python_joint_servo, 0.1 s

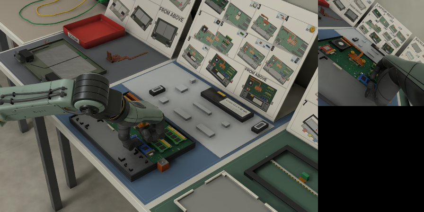R joints 30 3 103 31 -81 -52, 540 -127 21, 5 1 -100, 91 40 5, 1, tips 23 42 129, 24 71 130, 8 53 89, -13 48 80. Torso joints 679. Base. Camera 351 -1024 790, 21 79 -58, 96 -27 -3
arm.servo_j([0.522, 0.049, 1.800, 0.548, -1.410, -0.907])
arm.gripper.move(0.001)
arm.move_thumb(0.023, 0.042, 0.129)
arm.move_index(0.024, 0.071, 0.130)
arm.move_middle(0.008, 0.053, 0.089)
arm.move_ring(-0.013, 0.048, 0.080)
torso.move(0.679)
base.move(0.000, 0.000, 0.000)

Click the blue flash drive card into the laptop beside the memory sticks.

arm.servo_j([0.522, 0.048, 1.786, 0.549, -1.397, -0.915])
arm.move_thumb(0.022, 0.042, 0.129)
arm.move_index(0.024, 0.071, 0.131)
arm.move_ring(-0.014, 0.048, 0.080)
